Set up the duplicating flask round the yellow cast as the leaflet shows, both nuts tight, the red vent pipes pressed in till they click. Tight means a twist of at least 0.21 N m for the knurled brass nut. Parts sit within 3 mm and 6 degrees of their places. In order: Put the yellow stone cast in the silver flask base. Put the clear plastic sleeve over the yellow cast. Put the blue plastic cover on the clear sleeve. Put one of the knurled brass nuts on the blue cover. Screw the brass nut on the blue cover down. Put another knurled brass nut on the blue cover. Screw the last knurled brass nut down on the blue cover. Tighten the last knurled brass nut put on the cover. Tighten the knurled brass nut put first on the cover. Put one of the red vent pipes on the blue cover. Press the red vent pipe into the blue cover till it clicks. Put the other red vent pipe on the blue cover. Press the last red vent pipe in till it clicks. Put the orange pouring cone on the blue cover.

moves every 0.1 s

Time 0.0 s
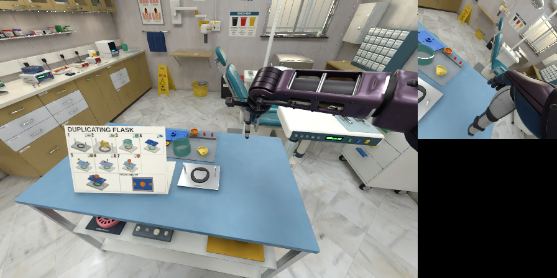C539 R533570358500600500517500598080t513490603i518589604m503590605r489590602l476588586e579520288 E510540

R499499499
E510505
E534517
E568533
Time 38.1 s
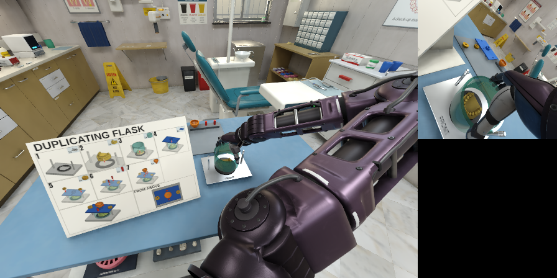C540 R518603353499600500440499580080t513484600i518596601m504593603r490589602l476585587e580524304 E443541

hold
hold
R499499500
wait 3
R499501500
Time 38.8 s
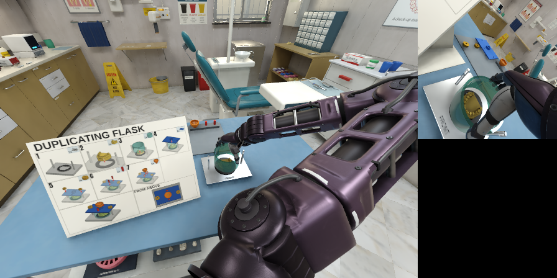C540 R518603354500600500440500580080t513484600i518596601m504593603r490589602l476585587e580524304 E443541

R499503500
R499504500
R499505500499500501500
R498505500
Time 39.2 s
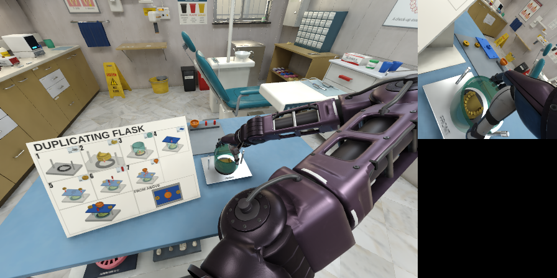C540 R518605354499600499441500580080t513484600i518596601m504593603r490589602l476585587e580525305 E443541

R498505500
R498505500
R499505500500501500500
R499505500
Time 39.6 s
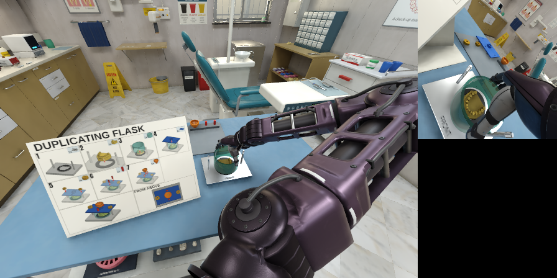C540 R518607354499600499441500581080t513484600i518596601m504593603r490589602l476585587e580527306 E443541

R498505500
R498505500t496509503i497486505m501492502
R499505499499500500500
R500505499
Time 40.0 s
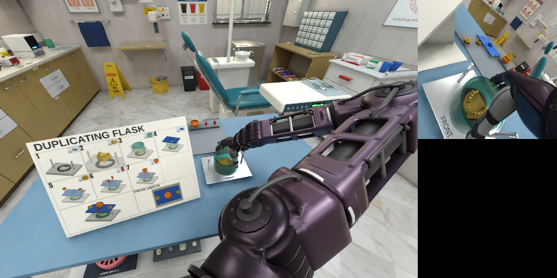C540 R518610354499600498441501581080t512481600i517595602m504592604r490588603l476585587e580529307 E443541

R499505499500500500500
R499504500
R499499499
hold
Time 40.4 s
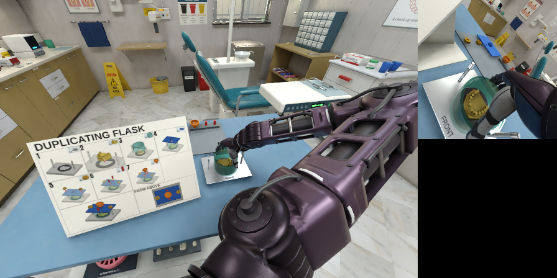C540 R518610354499600498441500581080t512481600i517595602m504592604r490588603l476585587e580530307 E443541

R499500500
hold
Rt498511503i499487504m500494501
hold
Rt499510503i499490504m500495501r501496501
Rt499504501i499496501m500498500r501498501l500501500
Rt499499500i499500500m500501500r500501500
Rt499497498i500501499m500502499r500502499l500502499
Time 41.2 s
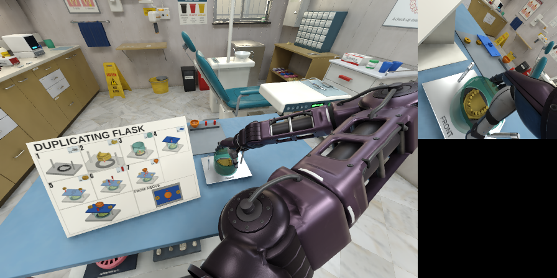C540 R517610354499600499441500581080t513481600i518597601m503593604r490588603l476586587e580530307 E443541

Rt499495497i500505497m500505497r500505498l500504498
R500500499t499492493i500511490m500512491r500517489l499515488
Rt499487487i500516485m500514489r500519487l498516485
Rt500491491i500511489m500512491
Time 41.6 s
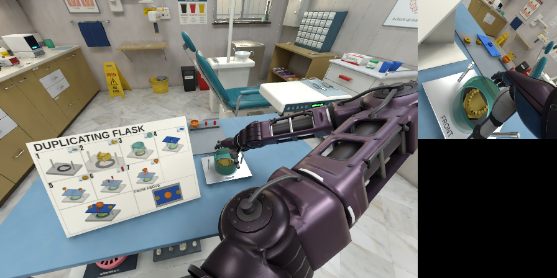C540 R518610354499600499441500581080t512472593i517607593m503604596r489603594l475598578e580529307 E443541

Rt501496495i500504495m500507494r500508494
Ri500499501
Rl500503496
R498499500
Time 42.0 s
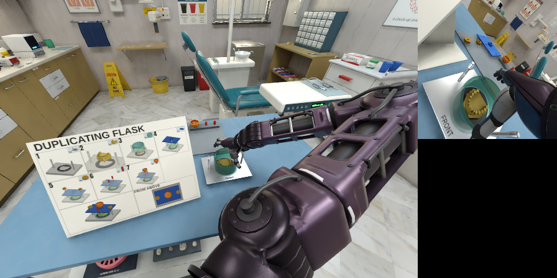C540 R518610354499600499441500581080t513469588i517610589m503611591r489611588l475602573e580529307 E443541

R499498500l499503496
R499491500
R499483500
R496471503
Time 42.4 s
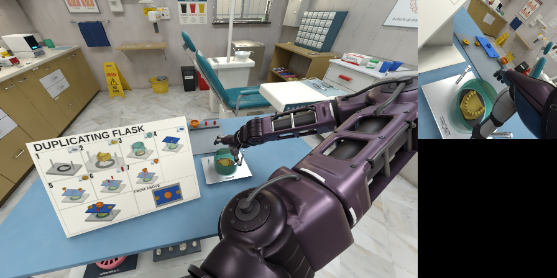C540 R518606354499600499441500581080t513469588i517610589m503611591r489611588l475603572e580527306 E443541

R491465508
R481472521500499500500
R471487535
R465500544500498500500
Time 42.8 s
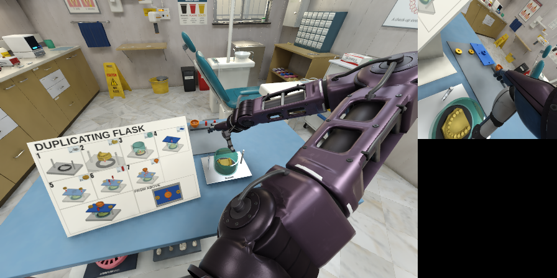C540 R510597364499600498440501580080t513469588i517610589m503611591r489611588l475604572e574520311 E443541

R463504546
R462504545501498500500
R461504543
R459504541502499500500
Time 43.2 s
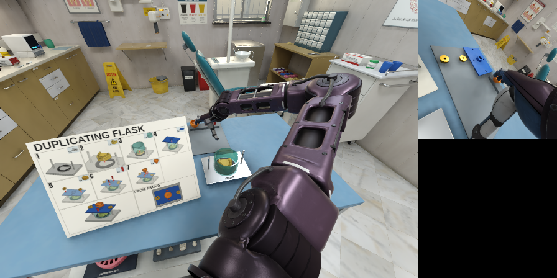C540 R495598382499600498438501579080t513469588i517610589m503611591r489611588l474604572e564532326 E443541

R456504540502499499500
R453504538
R452504535501498500500
R450504531e444551520
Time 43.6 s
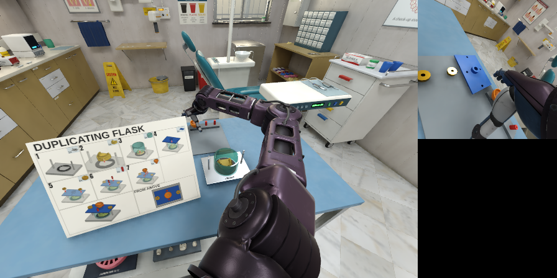C541 R478600396499600498437501577080t513469588i517610589m503611591r489611588l474604571e549555338 E443541

R448504528
R446503526502499499500
R447504525502498499500
R451512523
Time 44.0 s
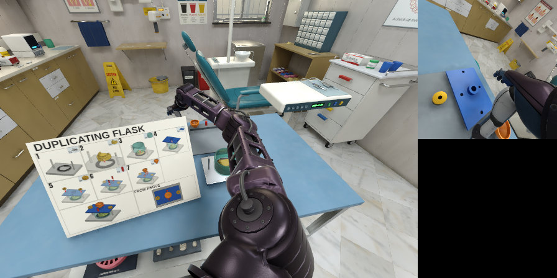C540 R458602407499600498435501576080t513469588i517610589m503611591r489611588l474604571e523567343 E443541

R459522519503499499500
R474527512
R488524505
R498515501
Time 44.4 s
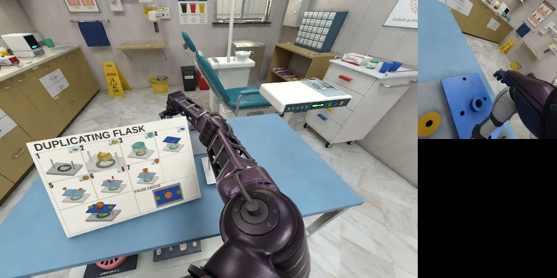C541 R449612411500600499435501576080t513469588i517610589m503611591r489611588l474604571e506569341 E443541

hold
R500500499
hold
hold
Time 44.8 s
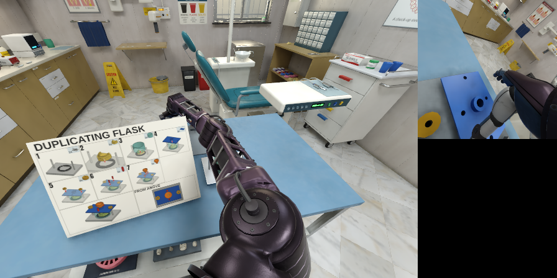C540 R448613411500600500435500576080t513469588i517610589m503611591r489611588l474604571e505570341 E443541

hold
hold
R501498499
hold
R501498498
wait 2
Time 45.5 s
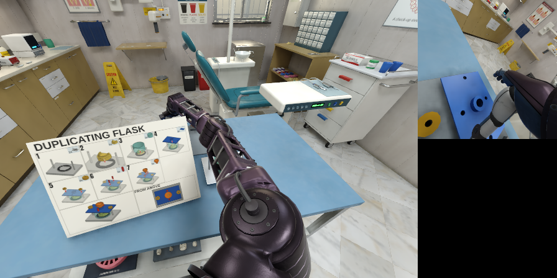C540 R449613411500600500435500576080t513469588i517610589m503611591r489611588l474604571e505570341 E443541

hold
Rt500500501i500499501
Rt500503504i501496505m500498502r500496502
Rt500510509i502490509m501492507r500469509l501489510
Rt502515511i502483512m502484511r501435495l504458517
Rt502516510i502483510m502482512r502432471l507434498
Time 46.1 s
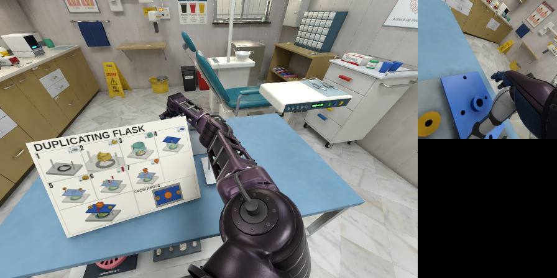C540 R449613411500600500435500576080t513477596i519601598m504603597r490578597l476591584e505570341 E443541

Rt502512507m501486508r502456462l506442470
Ri500494503l503471464
Rt499503501l502493480
Rt498501501r500499495l501499494
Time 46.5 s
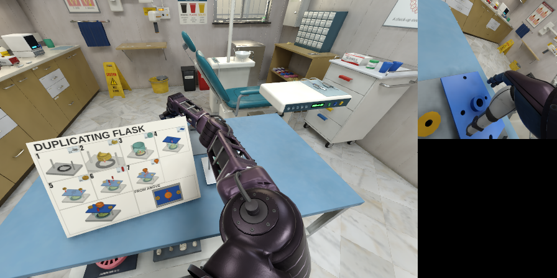C540 R449613411500600500435500576080t515489603i520590604m505590605r492534559l482533554e505570341 E443541

R500502499t498505501i500492501m500494500l501500496
R501508499t498510501i500495501r500500497
R501511499t499506501i500494500m500494500
R501507499t500504501i500495500m500494500
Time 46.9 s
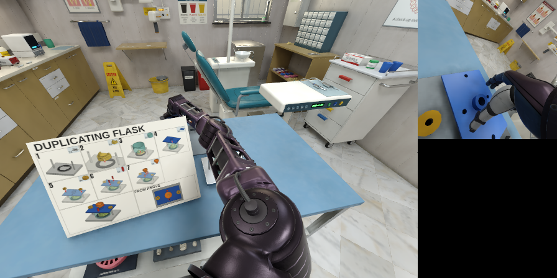C540 R449615411500600500435500576077t513494604i520583605m505585605r492534556l482533550e505571341 E443541

R500501499500500500500i500495500m500494500
Ri500494500m500494500
Rt500501499i500495500m500495500
Rt500503499i500495500m500495500
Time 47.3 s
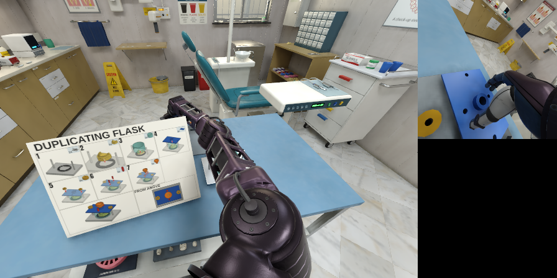C540 R449616412500600500435500576066t513497605i520576605m505577605r492534555l482533550e504571341 E443541

Ri500495500m500495500
Rt500505500i500495500m500495500
Rt499506500i500495500m500495500
Rt499506500i500495500m500495500
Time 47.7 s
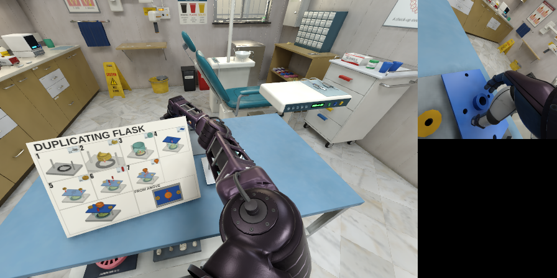C540 R449616412500600500435500576055t513502604i520570605m505571605r492534555l482533550e504571341 E443541

Rt500505500i500495500m500495500
Rt500505500i500495500m500495500
Rt500505500i500495500m500495500
Rt500505500i500495500m500496500
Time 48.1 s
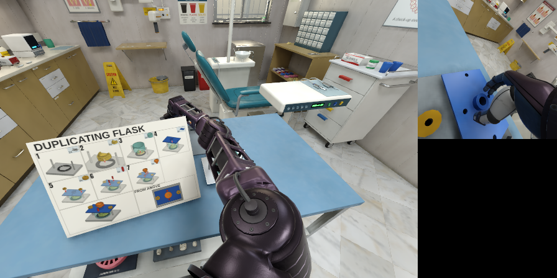C540 R449616412500600500435500576043t513509604i520564605m505565605r492534555l482533550e504571341 E443541

R501501498t500505500i500495500m500496500
R501506498t500505500i500495500m500496500
R501508499t500505500i500495500m500496500
R500506499t500505500i501500500m500496500
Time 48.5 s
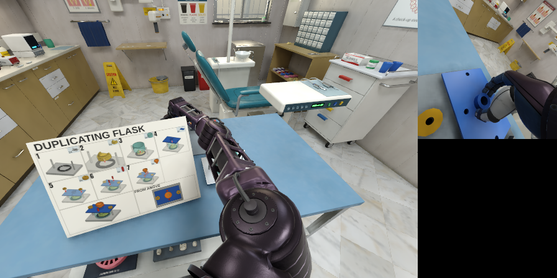C540 R449618412500600500435500576032t513514604i520558605m505560605r492534555l482533550e504572341 E443541

Rt500505500i500502500m500496500
Rt500505500i500502500m500496500
R501499498t500501500i500499500m501500500
Rt500505499i500496499m500498499
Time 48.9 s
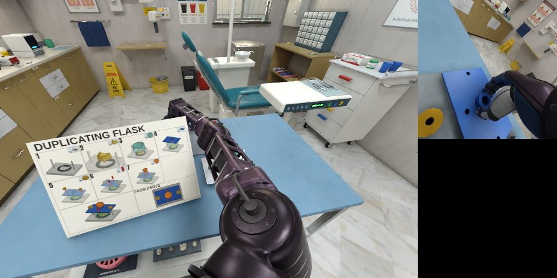C540 R449619412500600500435500576029t513517605i520559605m505557605r492534555l482533550e504572341 E443541

Rt501509498i499495499m500496498r500500498l500500498
Rt501512498i499494499m500494498
Rr500500497
Ri500494499m500493498l501500498
Rt500508499i500496499m500495499r500500498
Rr500500498l500500498
Rr500500498l500500498
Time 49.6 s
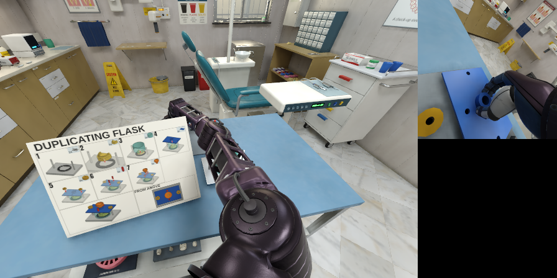C540 R449619412500600500435500576026t513518605i520557605m505557605r492533552l483533547e504572340 E443541

Rt500508498r500500498
hold
Rr500501498l500501498
R500491499
R500481499
R500466499
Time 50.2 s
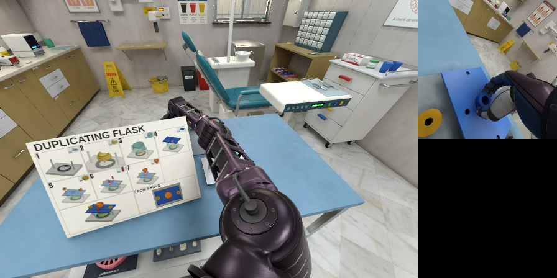C541 R449616412500600500435500576026t513518604i520557605m505557605r492534548l482534544e504571341 E443541

R500455498r499501499l500501499
R505449496t500510498m499494498
R511449494t500511498i499496499
R525459489t500512498i499495499m500493498r500501499
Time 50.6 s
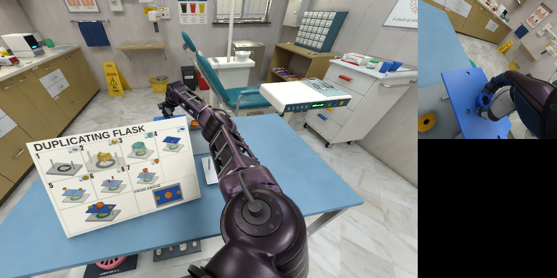C541 R451598411500600500435500576026t513518604i520557605m505557605r491535547l482535543e509565343 E443541

R538471484e550491504
R550484480e564494499
R554493478499499500500e567490494
R555498476
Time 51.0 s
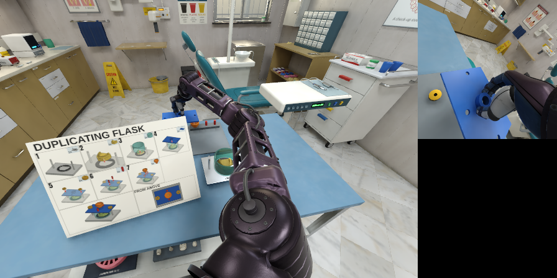C541 R467591404500600501435499576026t512518605i520556605m506557606r492536547l482535543e531562343 E443541

R554499475
R552499472499499500500
R549498468
R546498463
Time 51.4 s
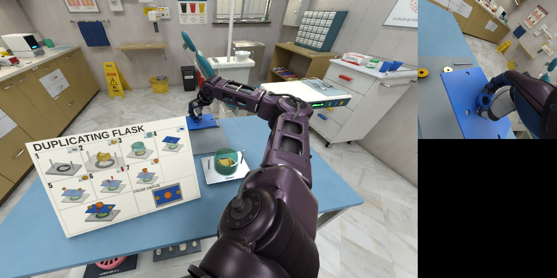C541 R488591394500600501434500575026t512518605i520556605m506557606r492536547l482535543e556547334 E443541

R542499459
R539500455
R535500452499499500500t502512497m499493497
R533499450
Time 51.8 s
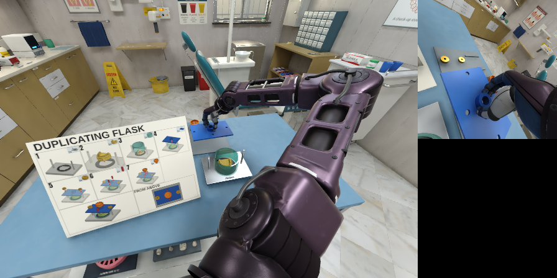C540 R503590378500600501433500575025t512518605i520556605m505557606r492536547l482535543e569527320 E443541

R531499450
R529500451
R527502454e519485460
R520509465
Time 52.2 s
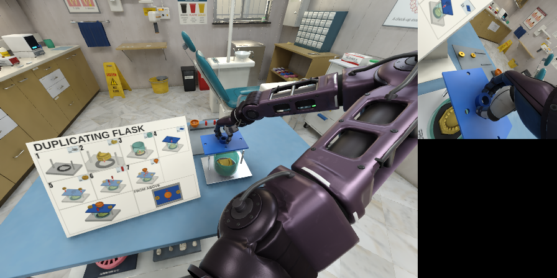C540 R515591359500600501433500574025t513518604i520556605m505556605r492536547l482535543e577517304 E443541

R511515480
R503514492499499500500
R499507498
hold
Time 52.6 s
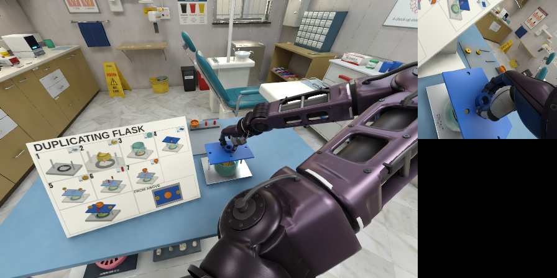C540 R518595354500600500433500574025t513518604i520556605m505556605r492536547l482535543e579518300 E443541

Rt499512498
hold
hold
hold
